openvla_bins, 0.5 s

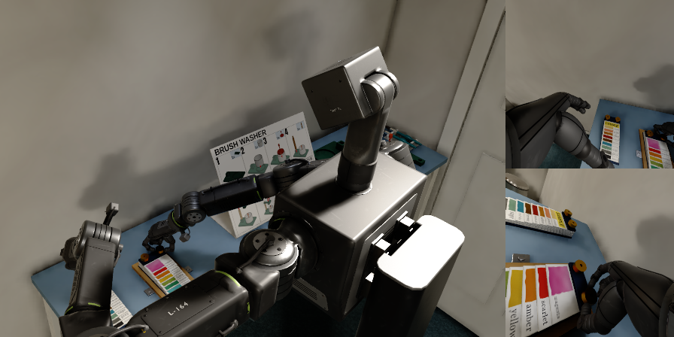R -276 245 1543, -8 81 58, -99 -13 5, 14, tips 12 20 91, 18 58 92, 5 37 59, -8 35 51, -18 34 46. L -341 184 1121, 18 37 91, 98 2 -20, 81, tips 12 11 103, 20 -89 104, 5 -90 106, -8 -34 55, -18 -33 50. Base. Camera 1157, 8 -81 -58

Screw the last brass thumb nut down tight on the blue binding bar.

128 128 128 128 128 128 0 129 137 127 127 118 126 128 128 128 128 128 128 128 128 128 128 128 128 128 128 128 255 128 128 128 128 128 128 128 128 128 128 128 128 128 128 128 128 128 128
